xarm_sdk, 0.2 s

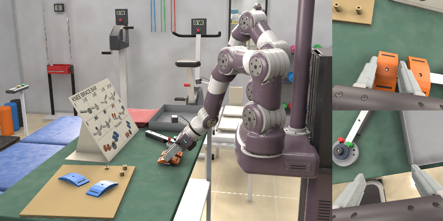R 319 -354 113, 43 -1 -90, 0 -100 0, 94. L 411 -32 37, 69 2 -72, 3 -100 0, 43. Base. Camera 89 1379 614, 22 -94 -26, -98 -22 -2
right.set_servo_cartesian([319.0, -354.3, 113.3, 179.7, -25.2, -0.1])
right.set_gripper_position(850)
left.set_servo_cartesian([410.8, -31.9, 37.2, -179.8, -43.7, 1.7])
left.set_gripper_position(387)
base.move(0.0, 0.0, 0.0)

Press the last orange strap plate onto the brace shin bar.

right.set_servo_cartesian([319.0, -354.2, 113.2, 179.7, -25.2, -0.1])
left.set_servo_cartesian([410.6, -31.7, 34.9, -180.2, -43.5, 1.8])
left.set_gripper_position(315)
base.move(-0.1, 0.0, 0.0)
